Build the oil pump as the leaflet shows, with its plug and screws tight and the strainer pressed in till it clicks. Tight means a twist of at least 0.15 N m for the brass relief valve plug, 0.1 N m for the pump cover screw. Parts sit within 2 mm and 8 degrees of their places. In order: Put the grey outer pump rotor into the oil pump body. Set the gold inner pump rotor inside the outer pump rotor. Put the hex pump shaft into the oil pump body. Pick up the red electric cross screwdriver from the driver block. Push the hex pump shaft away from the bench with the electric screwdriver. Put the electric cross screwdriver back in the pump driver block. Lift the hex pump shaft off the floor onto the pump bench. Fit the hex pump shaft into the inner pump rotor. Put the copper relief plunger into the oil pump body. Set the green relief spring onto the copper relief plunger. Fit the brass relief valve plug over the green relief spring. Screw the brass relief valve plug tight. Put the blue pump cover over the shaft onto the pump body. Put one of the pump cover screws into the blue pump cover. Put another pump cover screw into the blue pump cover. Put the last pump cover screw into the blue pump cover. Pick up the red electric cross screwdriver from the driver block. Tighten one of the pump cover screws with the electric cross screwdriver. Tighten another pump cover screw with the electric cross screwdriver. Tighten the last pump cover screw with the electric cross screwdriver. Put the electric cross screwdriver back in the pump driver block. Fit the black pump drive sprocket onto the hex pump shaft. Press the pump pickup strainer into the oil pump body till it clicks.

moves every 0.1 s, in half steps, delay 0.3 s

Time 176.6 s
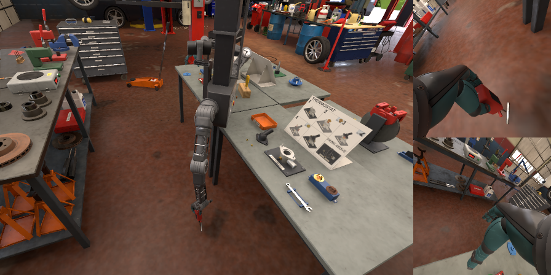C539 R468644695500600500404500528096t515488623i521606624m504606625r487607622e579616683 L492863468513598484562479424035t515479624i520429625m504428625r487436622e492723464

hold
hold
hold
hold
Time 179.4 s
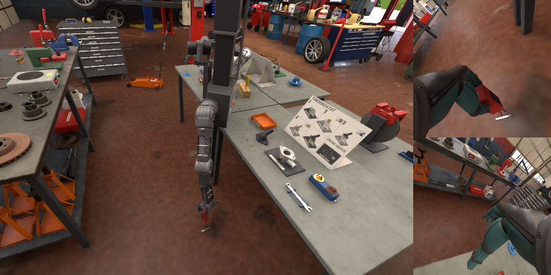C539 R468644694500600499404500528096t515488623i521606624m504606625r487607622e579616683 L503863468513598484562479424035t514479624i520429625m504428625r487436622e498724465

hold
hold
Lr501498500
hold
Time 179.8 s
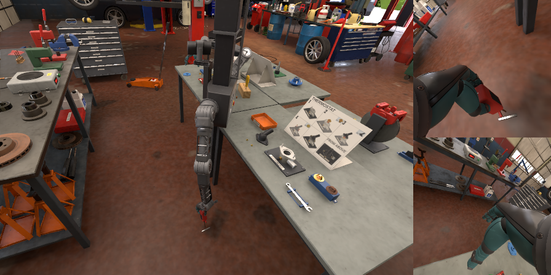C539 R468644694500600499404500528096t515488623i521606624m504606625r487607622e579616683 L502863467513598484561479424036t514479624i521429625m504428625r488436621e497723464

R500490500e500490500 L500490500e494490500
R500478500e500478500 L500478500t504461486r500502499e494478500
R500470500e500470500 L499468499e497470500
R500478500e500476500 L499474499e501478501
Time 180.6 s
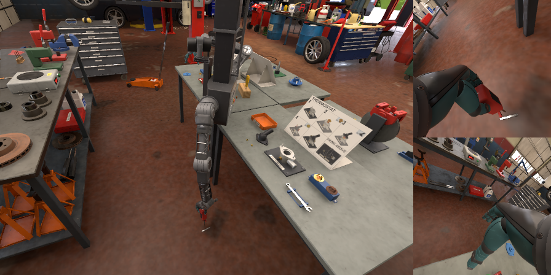C539 R468639694500600499404500528096t515488623i521606624m504606625r487607622e579611683 L502858467513598484562479424036t515479624i521429625m504428625r487436621e496719464

hold
hold
L499498501
L497498503 B499501501
L493498504 B498502503
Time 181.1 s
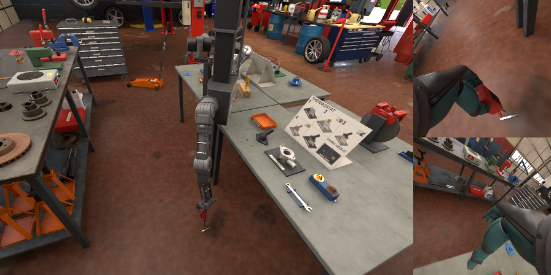C539 R468639694500600499404500528096t515488623i521606624m504606625r487607622e579611683 L502858467513598484562479424036t515479624i521429625m504428625r487436621e497719465

L491500505500502500500 B498503504
R500500497 L490498507 B497504505
L486498514500504500500 B496505506
L483498517 B496505508
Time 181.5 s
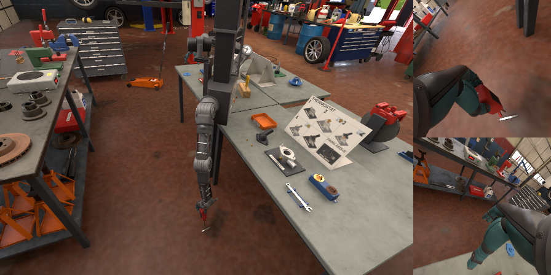C539 R467639693500600499404500528096t515488623i521606624m504606625r487607622e579611683 L502858467513598484562479424036t515479624i521429625m504428625r487436621e497718464

L484500515500504500500 B496506509
L478498518500504500500 B495507510
L475498523500504500500 B494508511
L477498522500504500500 B493509512
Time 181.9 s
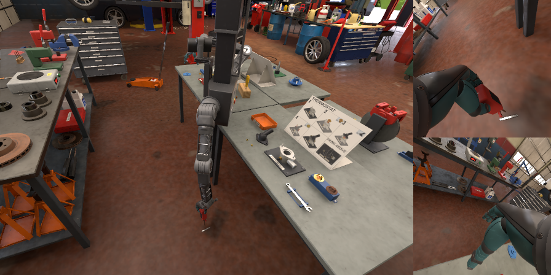C539 R466639690500600499403500526096t515488623i521606624m504606625r487607622e578611682 L502858467513598484562479424036t515479624i521429625m504428625r487436621e498718461

L477498525500506500500t505461485 B493510514
L472498529500506500500 B493511514
L468498530500506500500 B492511515
L467498532500506500500 B492512516
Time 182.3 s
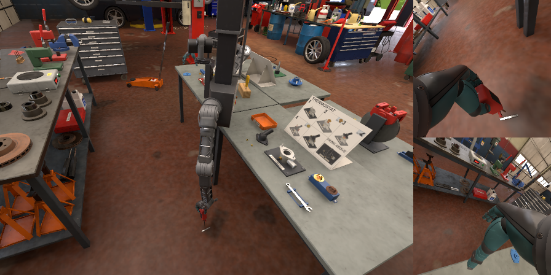C539 R464639684500600499403500523096t515488623i521606624m504606625r487607622e576611680 L502858467513598484562479424036t515479624i521429625m504428625r487436621e500717456

L472500535500506500500 B492513517
L470498535500506500500 B492514517
L464498535500508500500 B491514518
L465498539500508500500 B491514519
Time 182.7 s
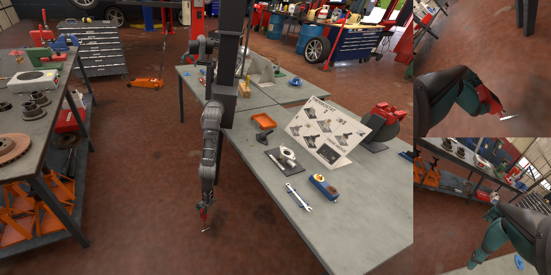C539 R461639677500600500402500519096t515488623i521606624m504606625r487607622e573611676 L501858467513598484562479424035t516479624i521429625m504428625r487437621e504717449

L467500540500508500500 B491515519
L468498545500508500500 B492516519
L462498542500508500500 B492516520
L464498540500508500500 B491516520
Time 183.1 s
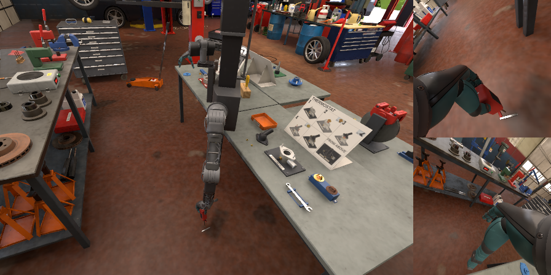C539 R457639666500600499401500513096t515488623i521606624m504606625r487607622e569611672 L502858467513598484562479424035t516479624i521429625m504428625r487437621e510717443

L465498544500508500500 B491516520
L469498546500508500500 B492517520
L467500543500508500500t503461485r501500501 B492517521
L461498543500508500500 B492517520
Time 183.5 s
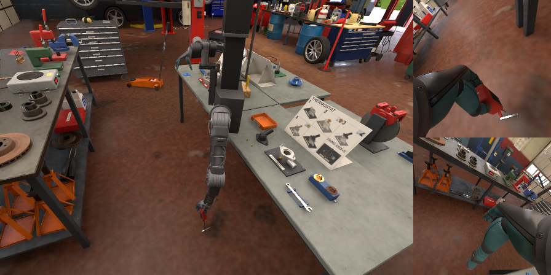C539 R453639655500600500400500508096t515488623i521606624m504606625r487607622e565611668 L501858467513598484561479424035t516479624i521429625m504428625r487437621e516719437

L467498543500508500500 B493517520
L472498546500506500500r500496501 B493517520
L469500543500508500500 B493517520
L471500542500508500500e506516527 B494516519
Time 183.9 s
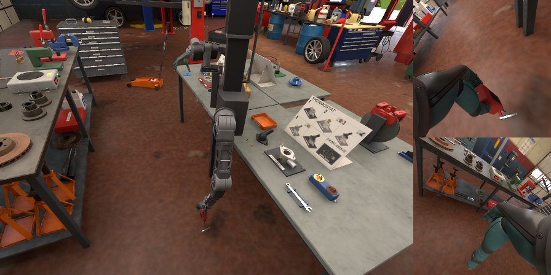C539 R450639643500600500400500502096t515488623i521606624m504606625r487607622e561611662 L502858467513598484561479424035t516479624i521429625m504428625r488436622e524721432

L469500538499508501500t503461485r501499500 B494516518
L471498539500506500500 B494515518
L478500541500506500500 B495515517
L477500536500506500500m500515494r500501500 B496514517
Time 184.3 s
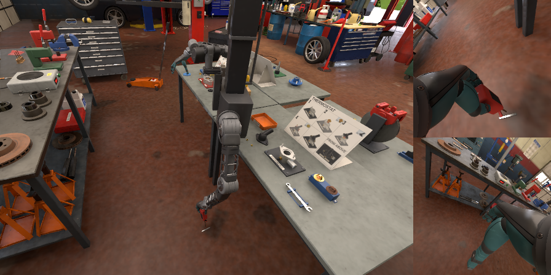C539 R447639632500600500400500497096t515488623i521606624m504606625r487607622e557611657 L502858467513598484561479424036t515479624i521429625m504428625r488435622e533723430

L472498535499506501500 B496514516
L474498533500506500500 B496513515
L482500534500506500500r501498500 B496513514
L484500529500506500500 B496512513
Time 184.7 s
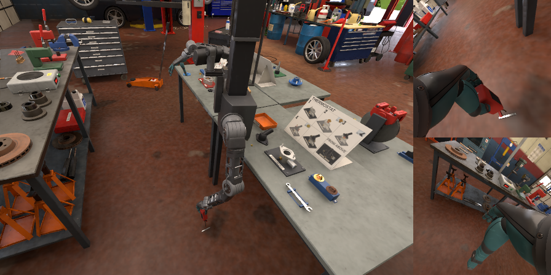C539 R445639622500600500400500493096t515488623i521606624m504606625r487607622e553611651 L503858467513598484562479424035t515479624i521429625m504428625r488435622e541726429

L481498526 B497511513
L483498522500504500500r501502499 B498510511
L483498522500504500500 B498509510
L484498521500504500500 B498508509
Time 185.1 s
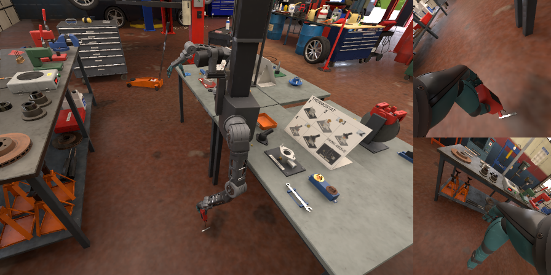C539 R443639612500600500401500488096t515488623i521606624m504606625r487607622e550611647 L503858466513598484562479424036t515479624i521429625m504428625r488435621e545728429

L491498520 B498506508
L493500515500502500500 B499505507
L494500511500502500500 B499505505
L493500510 B499504504
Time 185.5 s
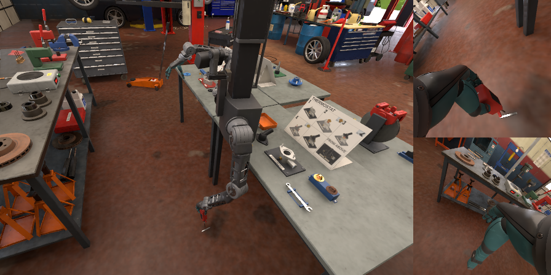C539 R442639607500600500401500486096t515488623i521606624m504606625r487607622e548611643 L502858466513598484562479424035t515479624i521429625m504428625r488436621e547729428

L494498506500502500500 B499503503
hold
hold
hold
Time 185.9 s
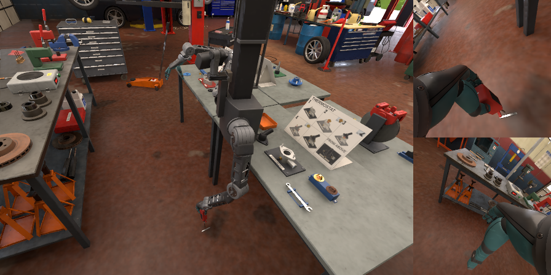C539 R441639603500600500401500484096t515488623i521606624m504606625r487607622e547611641 L502858466513598484562479424035t515479624i521429625m504428625r488436621e549730428

hold
hold
hold
L504504504500510500500
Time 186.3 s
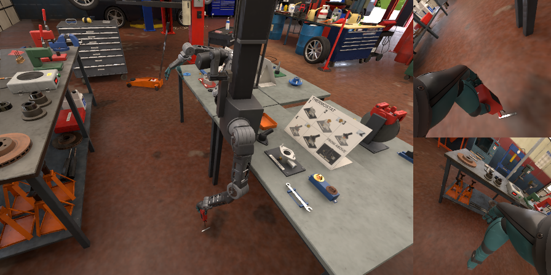C539 R441639603500600500401500484096t515488623i521606624m504606625r487607622e546611641 L502858466513598484562479424035t515479624i521429625m504428625r488436621e549730428

L507510510500518500500
L507514513500522500500
L507514510500522500500
L506510506
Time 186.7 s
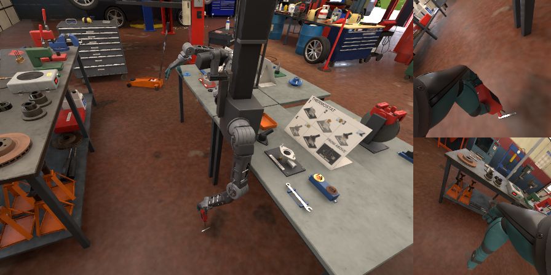C539 R441639603500600499401500484096t515488623i521606624m504606625r487607622e546611641 L503859466513598484560479423035t515479624i521429625m504428625r488436621e548730428

L503504500500506500500
hold
hold
hold
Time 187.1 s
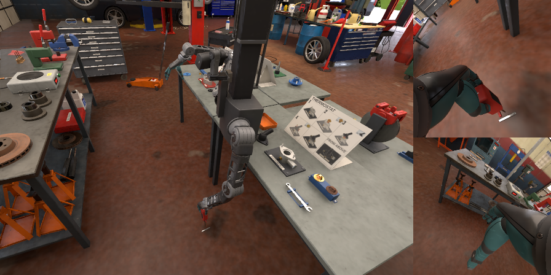C539 R441639603500600500401500484096t515488623i521606624m504606625r487607622e546611641 L504861469510598482549479415035t515479624i521429625m504428625r488436621e541730429

hold
L500504500
L500506500
L499508499
L497506500
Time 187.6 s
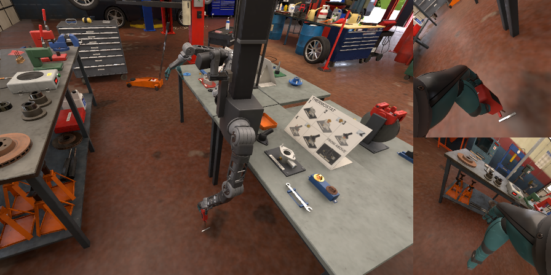C539 R441639603500600499401500484096t515488623i521606624m504606625r487607622e546611641 L504861468510598482549480415035t515479624i521429625m504428625r488436621e541730429

L499508499
L500506500
L500508500t505461485r500501500
L500506500
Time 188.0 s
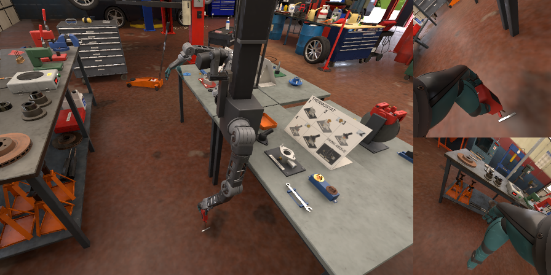C539 R441639603500600500401500484096t515488623i521606624m504606625r487607622e546611641 L504863468510598482549480415035t515479624i521429625m504428625r488436621e540730430

L500508500
L500496497
L504496496t503461485r501499501
hold
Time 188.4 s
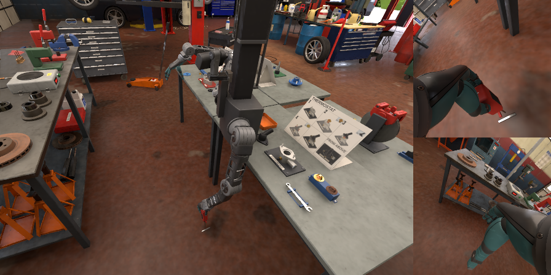C539 R441639603500600499401500484096t515488623i521606624m504606625r487607622e546611641 L504864469510598483549480415035t515479624i521429625m504428625r488436621e539731433

hold
Li499526491r500497501
hold
L499498499
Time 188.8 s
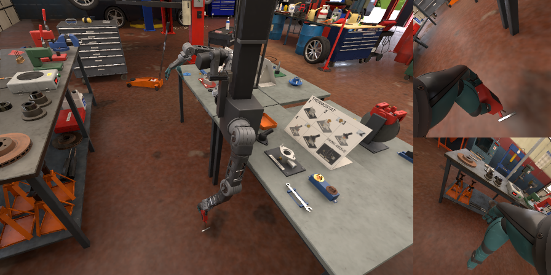C539 R441639603500600499401500484096t515488623i521606624m504606625r487607622e546611641 L504864468510598482549479415035t517479624i521428625m504428625r488436621e539731432

L500496497
L500496500
hold
Lt502461485
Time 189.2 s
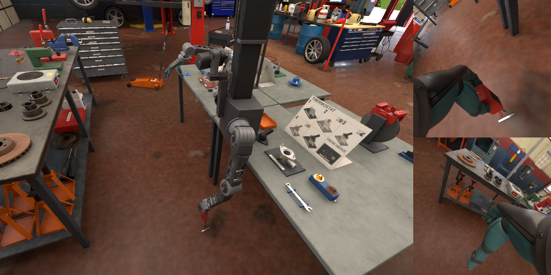C539 R441639603500600499401500484096t515488623i521606624m504606625r487607622e546611641 L504864469510598482549480415035t516479624i520428625m504428625r488436622e539731432

hold
hold
hold
hold
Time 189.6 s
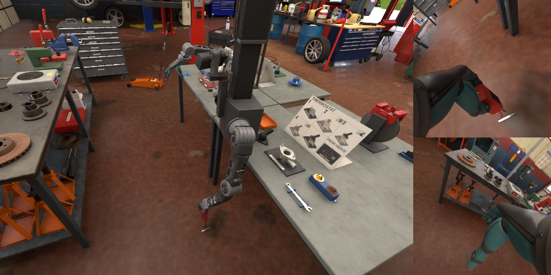C539 R441639603500600499401500484096t515488623i521606624m504606625r487607622e546611641 L504863469510598482549480415035t516479624i520428625m504428625r488436622e539730431

Lr501499500 B499504498
B497517494
B493533488
Lt502462485r501500500 B490545484
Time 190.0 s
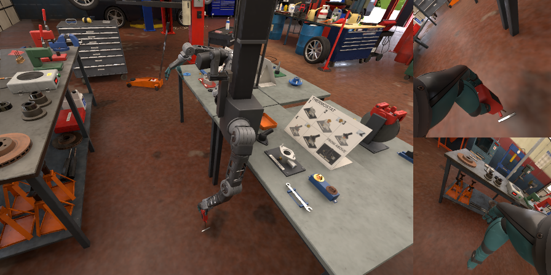C539 R441639603500600499401500484096t515488623i521606624m504606625r487607622e546611641 L504863469510598482549480415035t515479624i520428625m504428625r488435622e539730431

B490547483
B491539486
L493498507500500500500 B494523492
hold
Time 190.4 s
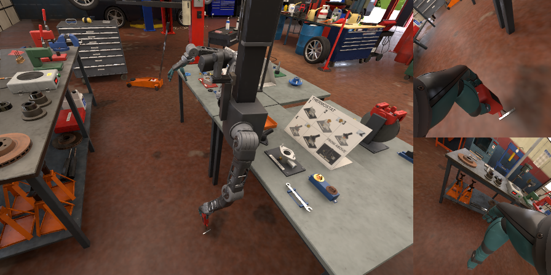C539 R449639594500600499401500487096t515488623i521606624m504606625r487607622e554611631 L508863458510598482546480414035t515479624i520428625m504428625r488435621e541730421

hold
hold
hold
hold
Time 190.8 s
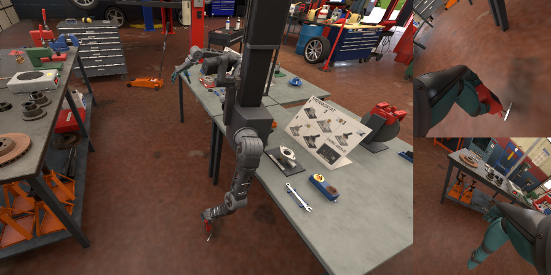C539 R455639587500600499401500489096t515488623i521606624m504606625r487607622e562611620 L511863449509598481544479413035t515479624i520428625m504428625r488436621e543730410

L502500496
hold
hold
hold
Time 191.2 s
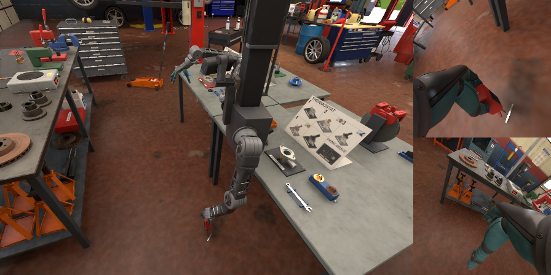C539 R454639588500600499401500489096t515488623i521606624m504606625r487607622e561611621 L510863450509598481544479413035t515479624i520428625m504428625r488435621e542730411

hold
L505498509
L512500521
L521500527
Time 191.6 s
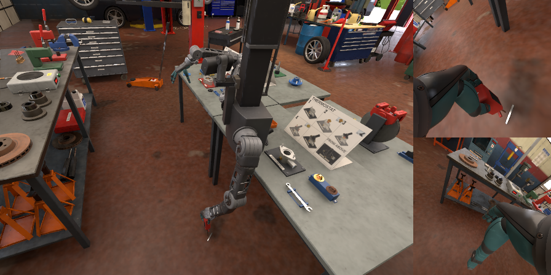C539 R454639588500600499401500489096t515488623i521606624m504606625r487607622e561611621 L510863451509598482544479413035t515479624i520428625m504428625r488435621e542730411

L525500523
L528500506
L530500491
L526500481
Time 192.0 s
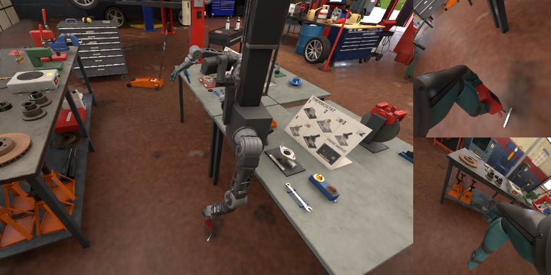C539 R454639588500600499401500489096t515488623i521606624m504606625r487607622e561611621 L512863454509598481544479413035t515479624i520428625m504428625r488435621e544731412

L524498482
L522500482
L519500482
L515500481
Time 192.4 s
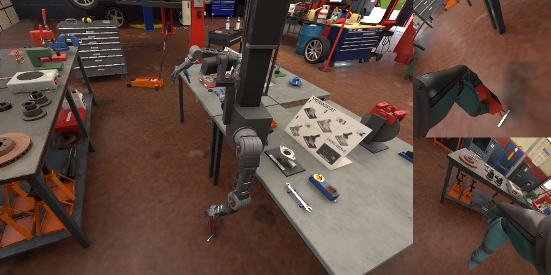C539 R454639588500600499401500489096t515488623i521606624m504606625r487607622e561611621 L518863453509598481544479413035t515479624i520428625m504428625r488435621e548731410

L510498479
L497498489
L483500497
L473500501
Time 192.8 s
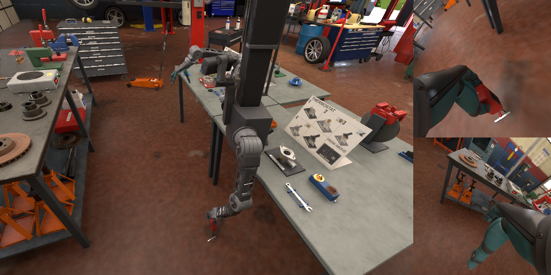C539 R454639588500600499401500489096t515488623i521606624m504606625r487607622e561611621 L522863450509598482544479413035t515479624i520428625m504428625r488435621e550730407

L472500497
L483500494
hold
hold
